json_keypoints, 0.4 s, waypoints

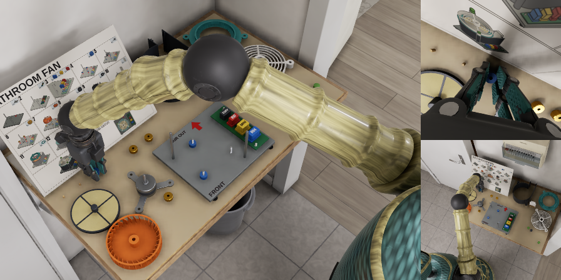R 886 -58 881, 1 0 -100, -8 -100 0, 17. Base. Camera 242 423 2008, 29 -52 -80, -87 -49 0
{"arm": {"points": [885.5, -57.9, 1001.4, 887.9, -39.6, 881.3, 884.8, -76.8, 881.4]}, "base": [0.0, 0.0, 0.000]}

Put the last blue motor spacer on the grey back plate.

{"arm": {"points": [884.8, -58.6, 1017.2, 886.6, -48.8, 897.2, 884.9, -69.1, 897.3]}}
